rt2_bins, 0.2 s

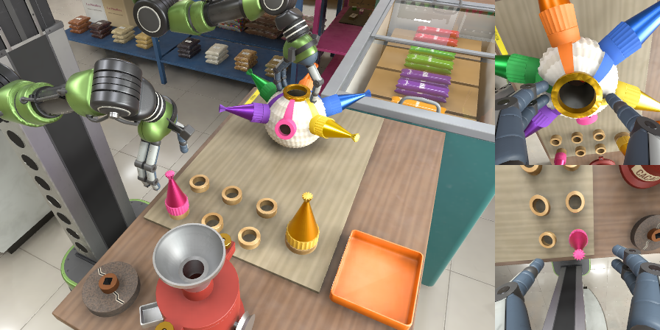R 448 -124 167, 0 0 -100, 0 -100 0, 102, tips 0 -60 146, 12 59 146, -12 59 147. L 596 256 168, 0 0 -100, 96 -27 0, 85, tips 0 52 145, 12 -50 147, -12 -50 146. Base. Camera 858 -540 688, -34 64 -69, 90 44 -3

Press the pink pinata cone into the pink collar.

0 128 128 128 128 128 128 48 128 128 128 128 128 128 128 128 128 128 128 128 128 128 128 85 128 128 128 128 128 128 128 128 128 128 128 128
